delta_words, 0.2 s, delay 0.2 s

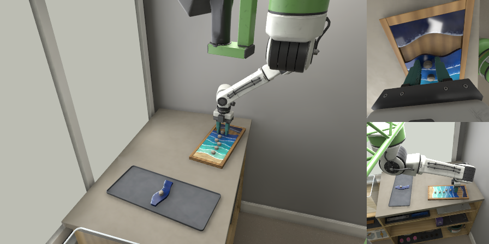R 183 771 1210, -1 100 0, 88 0 -47, 37. Base. Camera 802, -2 50 86, 100 4 0

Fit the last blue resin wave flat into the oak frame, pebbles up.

R left 3 up 26 near 5 cw 3 B500500500
